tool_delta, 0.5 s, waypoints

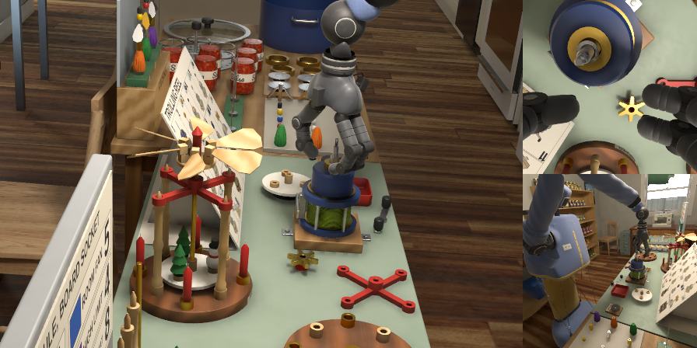R 162 633 1458, -2 100 0, 65 1 -76, 50, tips 0 -37 160, 15 36 162, -15 35 162. Base. Camera 807, 3 41 91, 100 -7 0

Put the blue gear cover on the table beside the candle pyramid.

R545478517500501494499t500500500i500500500m500500499 B500500500
